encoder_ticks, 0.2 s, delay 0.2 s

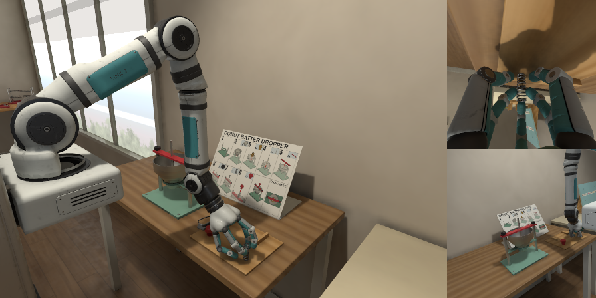R joints 14 54 124 -121 37 142, 461 -231 47, 20 -58 -79, 76 -41 50, 41, tips 0 -35 147, 33 -11 146, 10 12 148, -20 28 146, -15 -6 148. Torso joints 786. Base. Camera -89 -682 609, 68 66 -32, 70 -72 -1
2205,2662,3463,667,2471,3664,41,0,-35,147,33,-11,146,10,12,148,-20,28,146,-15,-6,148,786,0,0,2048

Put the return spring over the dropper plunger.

2206,2623,3485,686,2463,3640,26,0,-34,146,33,-11,146,-3,2,139,-21,28,146,1,3,140,786,0,0,2048
